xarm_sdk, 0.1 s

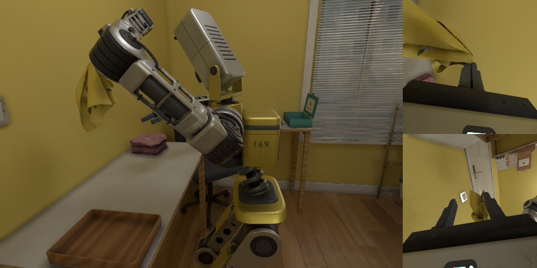R 393 -183 1081, 49 85 -18, -86 50 0, 57. L 473 10 1336, 86 -18 -47, 46 -10 88, 2. Base. Camera 16 755 1302, 14 -95 -29, -99 -14 -4
right.set_servo_cartesian([393.1, -182.9, 1080.6, 179.8, 79.4, -120.3])
right.set_gripper_position(440)
left.set_servo_cartesian([473.3, 9.5, 1336.1, 118.3, -0.1, 78.0])
left.set_gripper_position(13)
base.move(0.0, 0.0, 0.0)

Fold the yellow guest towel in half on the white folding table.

right.set_servo_cartesian([400.6, -163.0, 1108.0, 179.6, 77.6, -121.0])
right.set_gripper_position(411)
left.set_servo_cartesian([473.6, 10.1, 1336.1, 118.3, -0.1, 78.0])
left.set_gripper_position(1)
